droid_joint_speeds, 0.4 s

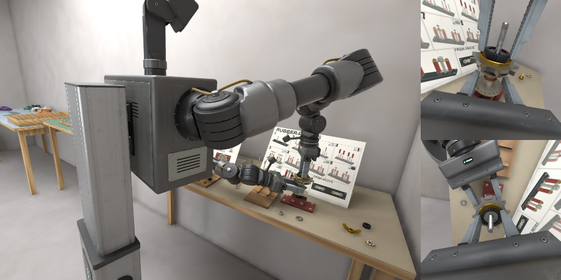R joints 111 24 -127 91 -62 19 -152, 576 -242 147, 0 0 -100, 80 60 0, 42. L joints 47 -4 -91 76 24 -29 -133, 569 -236 84, 69 -71 -17, -72 -70 -1, 50. Torso joints 776. Base. Camera -235 -571 488, 64 72 -27, 76 -65 5

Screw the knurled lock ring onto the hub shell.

[0.00, 0.00, 0.00, 0.00, 0.00, 0.00, 0.00, 0.72, 0.01, -0.05, 0.01, -0.10, -0.03, 0.04, 0.03, 0.55, 0.000, 0.000, 0.000, 0.000]
